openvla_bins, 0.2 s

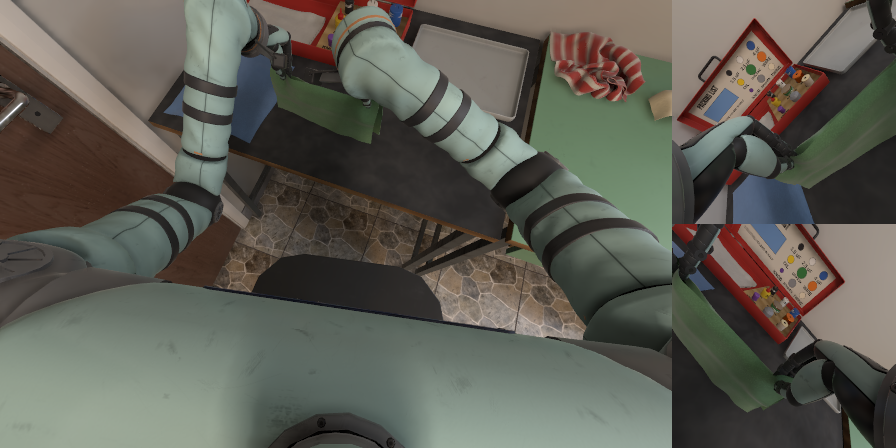R 62 -236 504, 1 31 95, 34 -89 29, 1, tips 11 39 101, 18 48 106, 4 55 105. L -105 -305 527, 1 31 95, -34 90 -28, 0, tips 10 -38 103, 19 -43 106, 4 -53 104. Base. Head 8 66. Camera 548, -2 -30 -95

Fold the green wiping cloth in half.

131 125 136 128 128 128 0 128 128 128 128 128 128 128 128 128 131 126 137 128 128 128 0 128 128 128 128 128 128 128 128 128 128 128 128 128 128
